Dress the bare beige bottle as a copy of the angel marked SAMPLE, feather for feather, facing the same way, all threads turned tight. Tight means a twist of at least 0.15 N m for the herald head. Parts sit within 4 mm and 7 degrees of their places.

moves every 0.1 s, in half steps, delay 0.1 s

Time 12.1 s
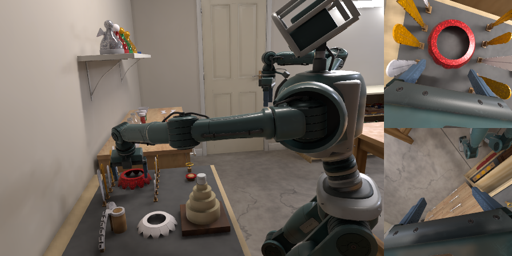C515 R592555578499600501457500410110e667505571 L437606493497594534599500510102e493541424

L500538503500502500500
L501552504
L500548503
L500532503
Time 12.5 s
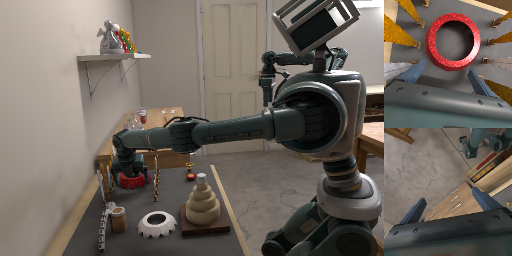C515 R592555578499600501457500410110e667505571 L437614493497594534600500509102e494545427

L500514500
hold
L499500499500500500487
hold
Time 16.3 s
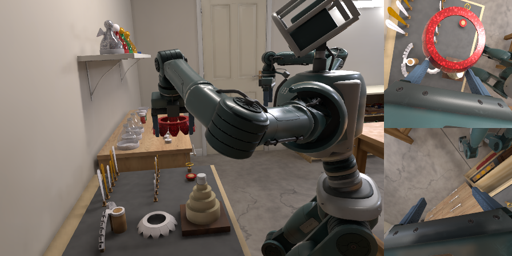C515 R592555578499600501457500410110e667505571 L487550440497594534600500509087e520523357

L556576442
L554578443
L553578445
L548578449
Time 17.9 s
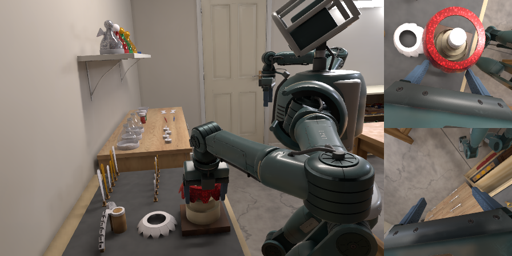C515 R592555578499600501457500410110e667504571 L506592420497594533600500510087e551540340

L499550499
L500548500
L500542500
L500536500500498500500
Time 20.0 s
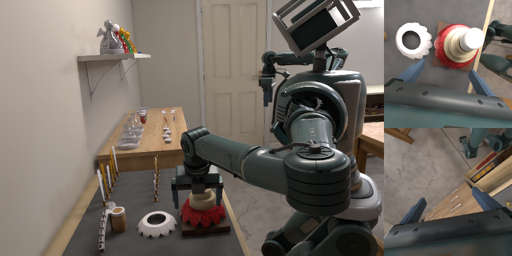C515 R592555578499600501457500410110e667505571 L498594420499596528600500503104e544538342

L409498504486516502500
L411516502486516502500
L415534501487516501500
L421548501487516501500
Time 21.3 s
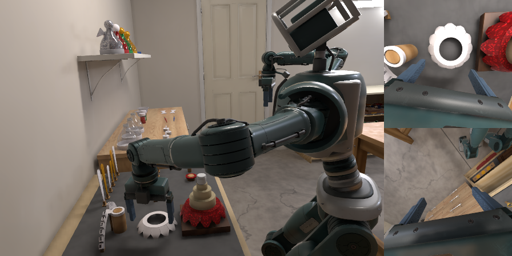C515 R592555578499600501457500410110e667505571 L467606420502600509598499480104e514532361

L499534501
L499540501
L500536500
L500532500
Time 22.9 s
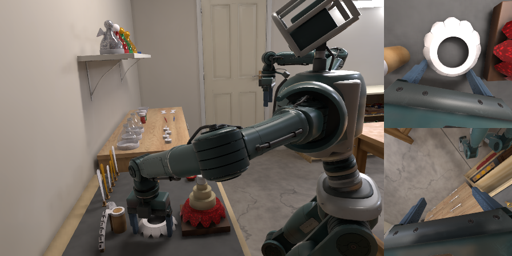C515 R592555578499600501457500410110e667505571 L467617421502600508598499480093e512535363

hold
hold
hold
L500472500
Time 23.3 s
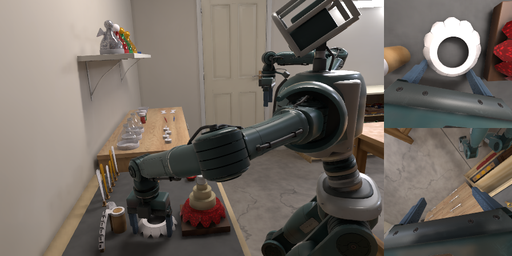C515 R592555578499600501457500410110e667505571 L467617421502600509598500480093e512535363

L500442500
L497412500
L496400498499498499500
L503396500e510474491
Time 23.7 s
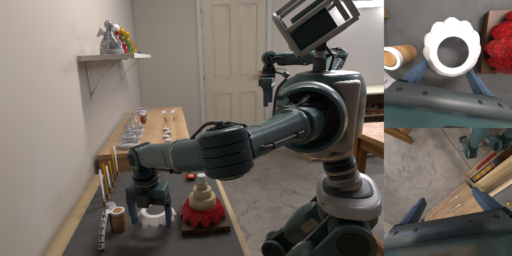C515 R592555578499600501457500410110e667505571 L466606420501600509598501480093e514533361

L515398502e513476488
L535406506e519482483
L555418507500498500500e524490479
L575432508e527494479
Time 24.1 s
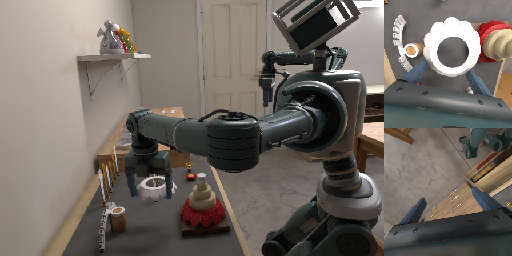C515 R592555578499600501457500410110e667504571 L470585421501600509598500481093e517528358

L589446509
L599464511
L600482510500498497500
R500500500 L592512509
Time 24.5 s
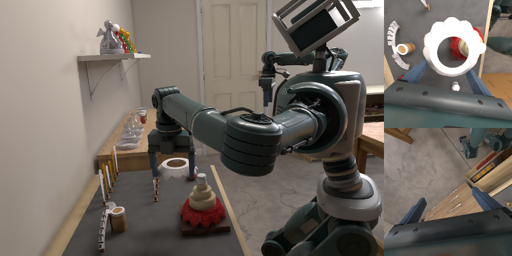C515 R592555578499600501457500410110e667505571 L487573423501600509598501482093e523528353

L572538508
L542548505
L515544502
L501538501
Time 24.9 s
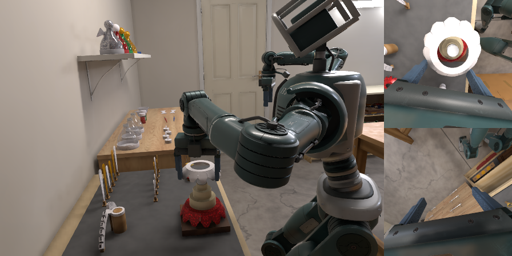C515 R592555578499600501457500410110e667505571 L502578424501600508599500483093e528531350

L500530500
L500518500
hold
hold
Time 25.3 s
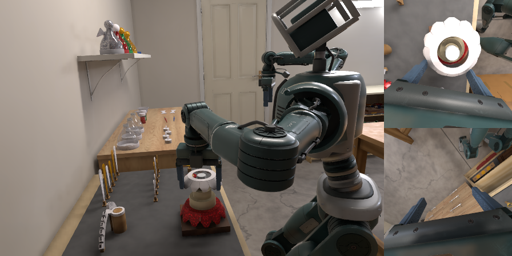C515 R592555578499600501457500410110e667505571 L503584424502600509599500483093e528532349

hold
L499516499501502501500
L499534499503502500500
L500544500
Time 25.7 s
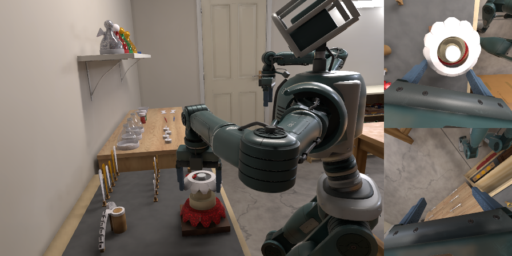C515 R592555578499600501457500410110e667505571 L503587424501600509598500482093e528533349

L499544501
L499540501
L500534500
L500526500
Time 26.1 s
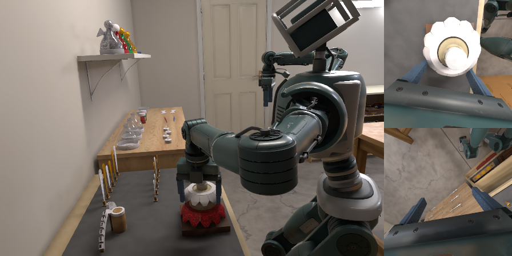C515 R592555578499600501457500410110e667505571 L502596424502600510598500482093e528534349

L500518500
L500514500
L500514500500500500508
L500510500
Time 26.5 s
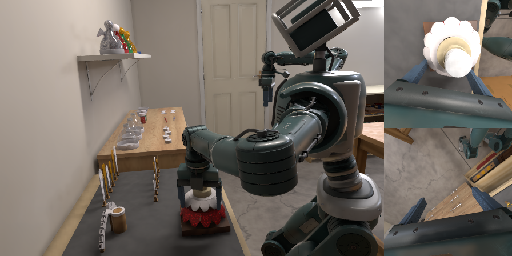C515 R592555578499600501457500410110e667505571 L502600424502600510598500482093e528535349

L500504500500500500510
hold
hold
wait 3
L500484500
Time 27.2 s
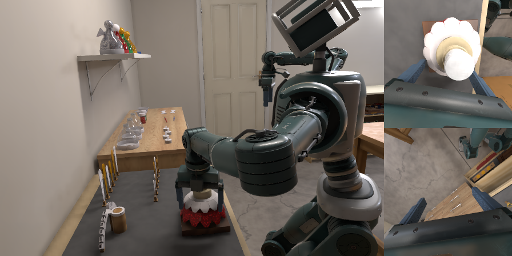C515 R592555578499600501457500410110e667505571 L502601424502600510598500482103e528535349

L500466500500500500482
L501454499
L496452496500498500500
L466460474500488500500
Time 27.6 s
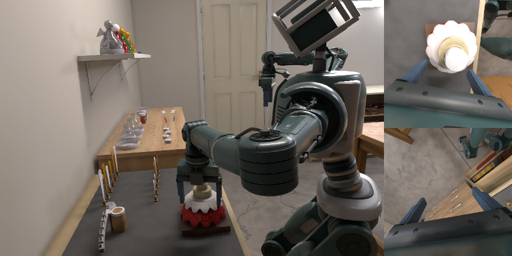C515 R592555578499600501457500410110e667505571 L503595424502600510598500482090e529534349

L435476451497478500500
L417492437496472498500
L414504435496470498500
L414512435497470500500
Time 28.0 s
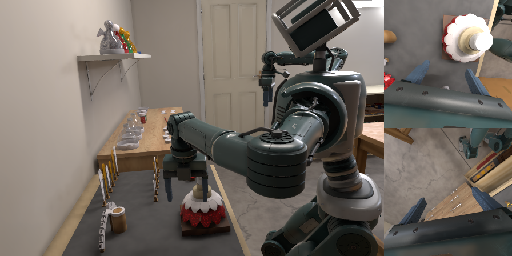C515 R592555578499600501457500410110e667505571 L491589416501600509600499495085e531534347

L416516433497470500500
L414516435494470500500
L414518435494472500500e478490517
L414520435496472501500e475488520
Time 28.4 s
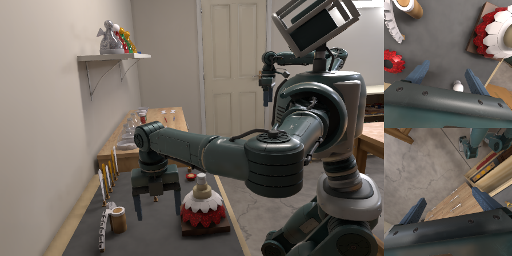C515 R592555578499600501457500410110e667505571 L473592402501600506598498518085e529534348

L414522435496470501500e470490524
L416522436496470501500e460492530
L416524436496470498500e457490536
L416528436496470501500
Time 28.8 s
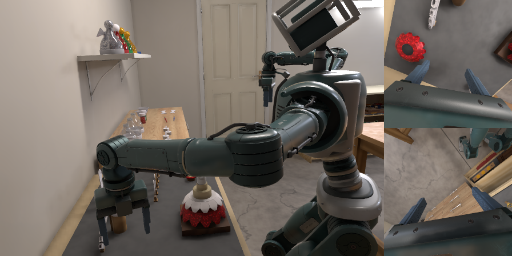C515 R592555578499600501457500410110e667505571 L456596388500600504592498538085e523532353

L418532436496472501500
L425538444496474501500
L437540454496476501500
L462530472496484501500
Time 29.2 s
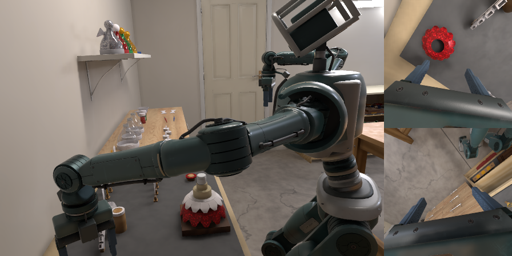C515 R592555578499600501457500410110e667505571 L439603375500600502582499557085e512532364

hold
hold
hold
L497518503
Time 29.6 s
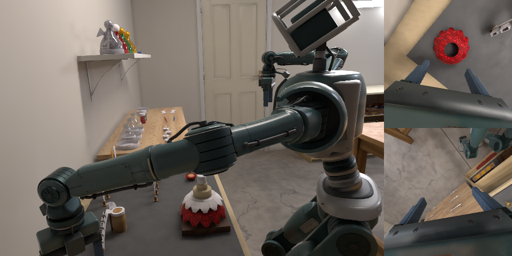C515 R592555578499600501457500410110e667505571 L434606371500600500578500562085e507534369

L496534504
L497538505
L498532504
L499530501
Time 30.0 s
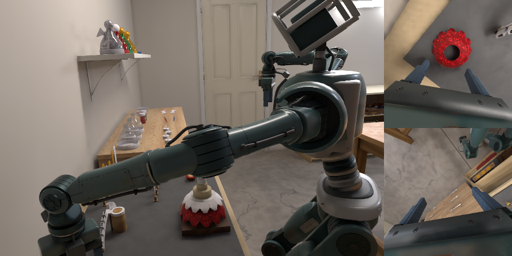C515 R592555578499600501457500410110e667505571 L433612372500600500578500562085e506537371

L499528499
L500518500
hold
hold
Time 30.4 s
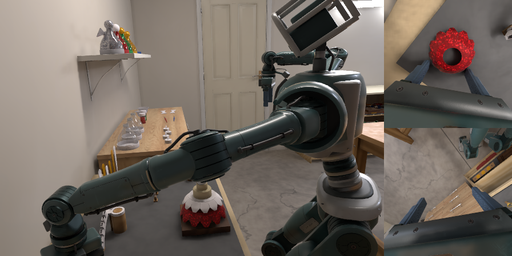C515 R592555578499600501457500410110e667505571 L433617372500600500578500562085e505539372

L500500500500502500478
hold
hold
hold
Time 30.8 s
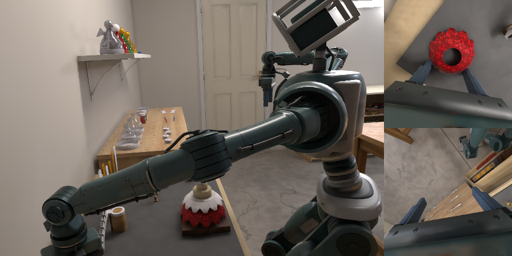C515 R592555578499600501457500410110e667505571 L433617372500600500579500562075e505539372

hold
hold
L500472500
L504442504
L529428520501496499500
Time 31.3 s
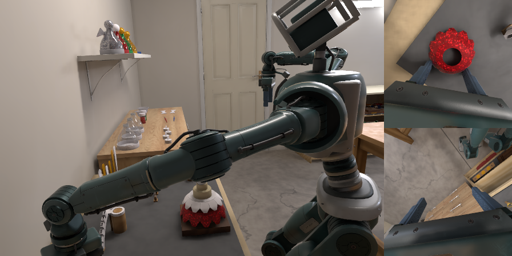C515 R592555578499600501457500410110e667505571 L433615372500600500579500562074e506538372

L553432538501494499500
L571438549500494500500
L579444558500494500500
L583448560501494499500
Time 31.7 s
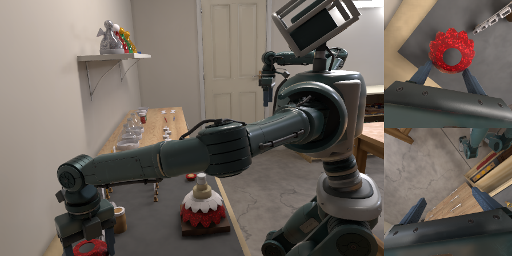C515 R592555578499600501457500410110e667505571 L443601379499600500577501564074e515532360

L583450560500494497500
L585454561500492497500
L585456561500492497500
L586458563501494499500
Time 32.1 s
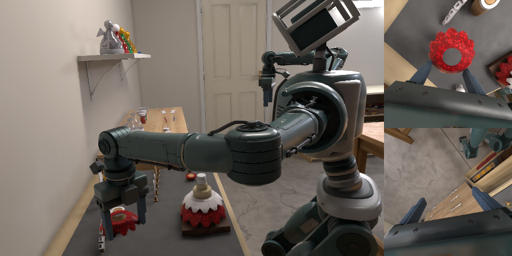C515 R592555578499600501457500410110e667505571 L460590392499600500574501568074e524532352

L586458563501494499500
L587460564500494497500
L587462564502494496500
L590466564500494497500
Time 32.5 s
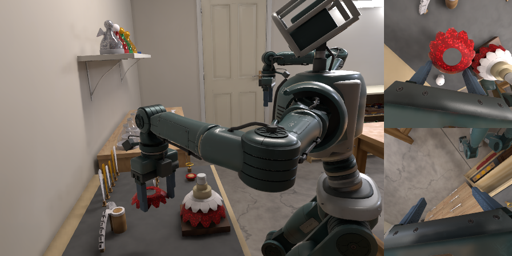C515 R592555578499600501457500410110e667505571 L478581405499600500570501571074e529532349

L590470564500494497500
L590474567501494499500e487480512
L589480566501494499500e479474516
L582502558500494497500
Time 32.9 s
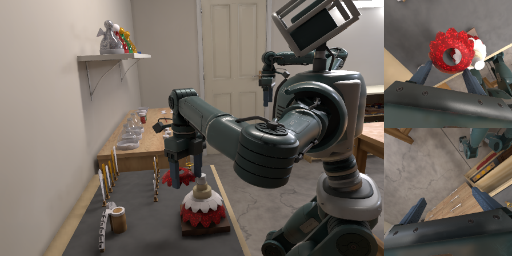C515 R592555578499600501457500410110e667504571 L497574418499600500567501574074e527530350

L570528550500494497500
L544540533
L518542514
L503528503
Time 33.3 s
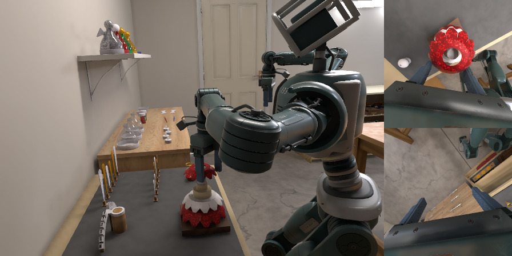C515 R592555578499600501457500410110e667505571 L510578428499600500564501577074e522527354

L500512500
hold
hold
L499516499
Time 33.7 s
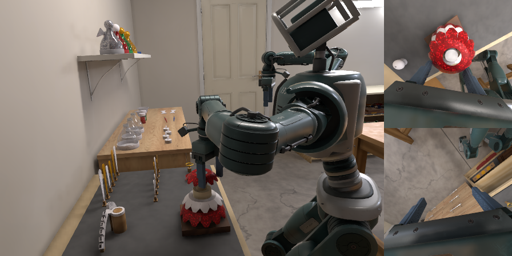C515 R592555578499600501457500410110e667505571 L511582429500600500564500577074e522528354

L499530499497500500500
L500536500
L500532500
L500528500
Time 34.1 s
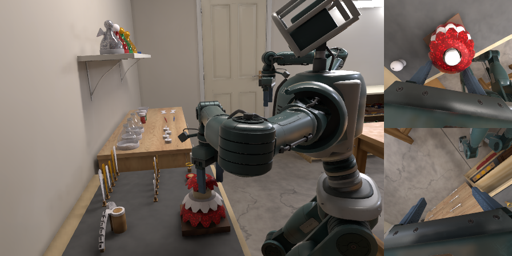C515 R592555578499600501457500410110e667505571 L511587429500600499564501577074e521529355

L500522500
L500520500
L500518500500500500512
hold
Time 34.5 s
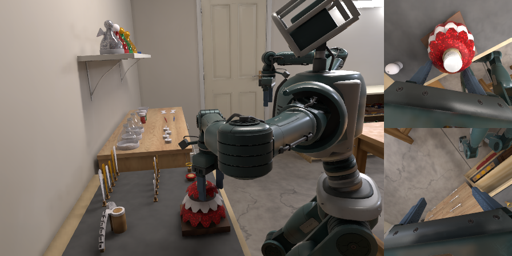C515 R592555578499600501457500410110e667505571 L511592429500600499564501577074e521530355

hold
L500500500
hold
hold
L500484500
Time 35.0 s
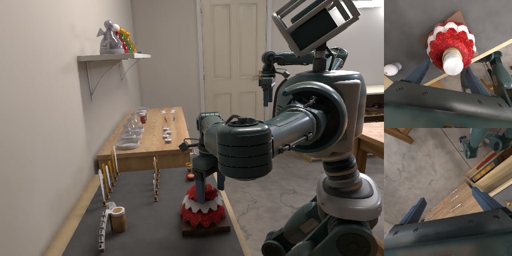C515 R592555578499600501457500410110e667505571 L511593429500600499564501577086e521530355

L500468500500500500486
L500454500
L497446500500502500500
L477432502500512500500e498476504
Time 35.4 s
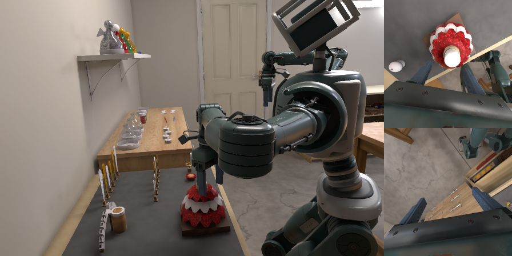C515 R592555578499600501457500410110e667505571 L511586429500600499564501576072e521529355

L453426502500524500500
L423452502500530500500
L398486500500530500500
L387510497500530500500
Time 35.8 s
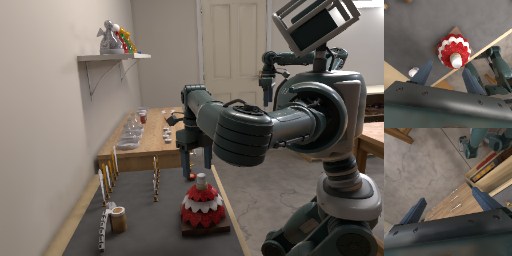C515 R592555578499600501457500410110e667505571 L498574429500600499577501564072e520525356

L387520497500530500500
L387526497499532501500
L387528497499532501500e465494539
L388532495501530501500e467494541
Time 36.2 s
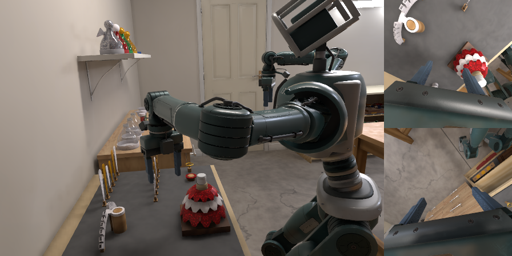C515 R592555578499600501457500410110e667505571 L475578428501600499589500545072e513524362

L388536495501530501500e463496549
L393542494500530503500
L395548494500532503500
L408560496500530503500
